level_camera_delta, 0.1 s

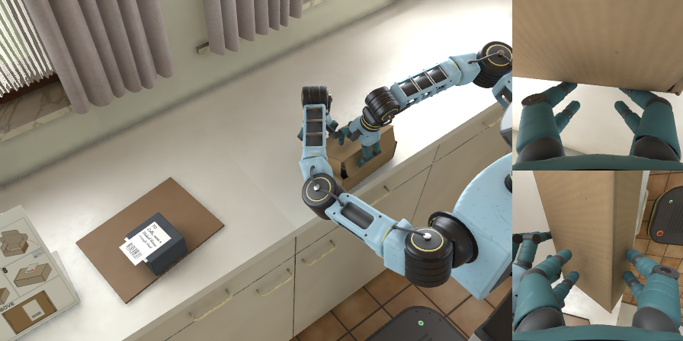R 236 995 927, -18 96 23, 57 29 -77, 72, tips 19 -43 131, 19 45 131, -19 47 131, -19 -37 132. L 144 1053 1036, 11 96 26, -79 25 -57, 54, tips 18 35 130, 19 -36 131, -19 -35 131, -19 34 131. Base. Camera 1119, -4 76 65, 100 5 0

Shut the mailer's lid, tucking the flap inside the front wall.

R494516505500500499487i500495500m500493500r500492499 L503499500500498502499t501500501i500500500m500500500r500500500 B500500500
